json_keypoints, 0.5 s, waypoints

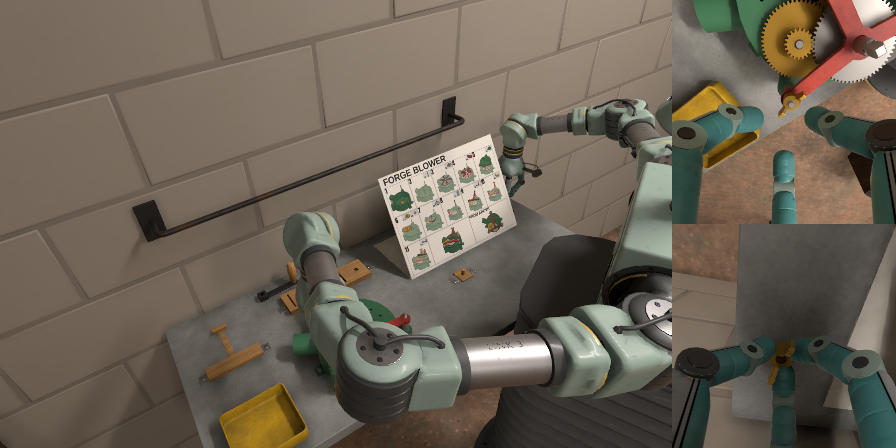R 436 -565 42, 0 0 -100, 70 71 0, 13, tips 0 -16 147, 11 6 146, -13 7 146. L 529 303 199, 0 -1 -100, -50 -87 1, 36, tips 0 26 146, 22 -13 147, -23 -13 147. Base. Camera 128 725 876, 51 -62 -59, -81 -57 -10
{"right": {"points": [435.5, -564.9, 161.6, 424.2, -576.8, 41.6, 447.4, -553.3, 41.7], "thumb": [0.0, -15.8, 146.5], "index": [11.0, 6.5, 145.9], "middle": [-13.1, 7.2, 146.4]}, "left": {"points": [528.4, 303.9, 319.1, 514.7, 278.7, 199.2, 542.5, 327.3, 198.9], "thumb": [0.0, 26.1, 146.5], "index": [22.3, -13.1, 146.6], "middle": [-22.5, -13.1, 146.8]}, "base": [0.0, 0.0, 0.000]}

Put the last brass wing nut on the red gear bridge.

{"right": {"points": [352.2, -537.8, 239.3, 350.3, -547.2, 119.2, 356.8, -528.0, 119.3], "thumb": [0.0, -9.2, 144.0], "index": [5.3, 3.3, 143.0], "middle": [-5.8, 0.0, 141.7]}, "left": {"points": [527.9, 304.1, 319.3, 514.4, 278.8, 199.5, 541.9, 327.4, 199.2], "thumb": [0.0, 26.4, 146.6], "index": [21.8, -12.5, 145.9], "middle": [-22.3, -12.9, 147.0]}, "base": [0.1, 0.0, 0.000]}
